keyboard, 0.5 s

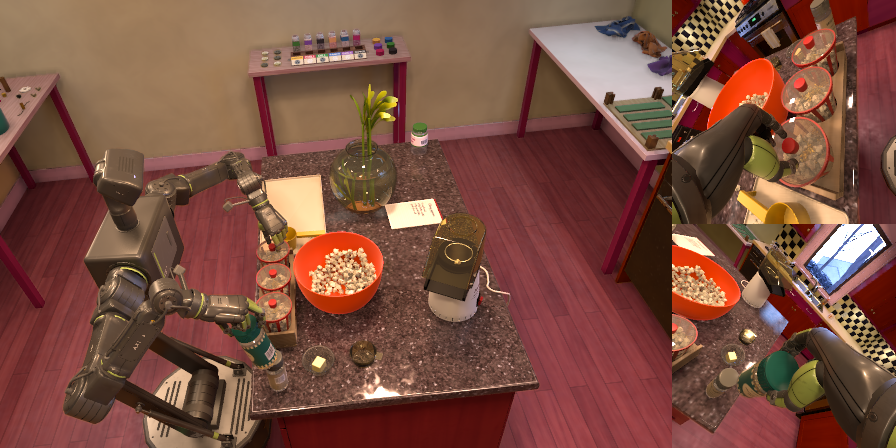R -292 1017 786, 21 98 0, 95 -20 25, 57, tips 15 10 124, 24 82 125, 6 82 125, -10 43 56, -22 41 51. L -294 1205 1265, 0 100 0, -65 0 76, 22, tips 15 -21 125, 15 -72 126, 7 -44 74, -10 -41 65, -22 -39 59. Base. Camera 2267, -5 66 75, 100 7 0

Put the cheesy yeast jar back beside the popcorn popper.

R> x15 L> d10 r29 w7 q1
